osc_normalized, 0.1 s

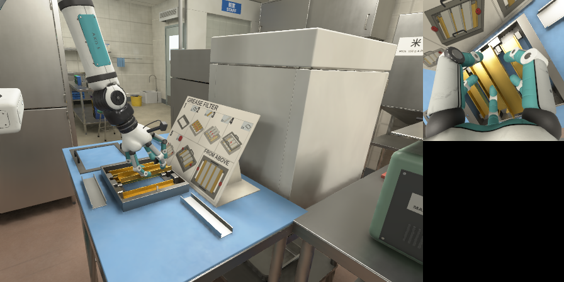R 494 -161 78, 47 0 -88, -88 0 -47, 70, tips 0 -43 146, 41 -13 146, 26 35 147, -26 35 147, -41 -13 147. Base. Camera 221 -859 408, 56 77 -32, 82 -58 4

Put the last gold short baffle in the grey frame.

[0.001, 0.006, -0.003, 0.000, 0.000, 0.000, 0.30, 0.000, 0.000, 0.000, 0.000, 0.000, 0.000, 0.000, 0.000, 0.000, 0.000, 0.000, 0.000, 0.000, 0.000, 0.000, 0.000, 0.000, 0.000]
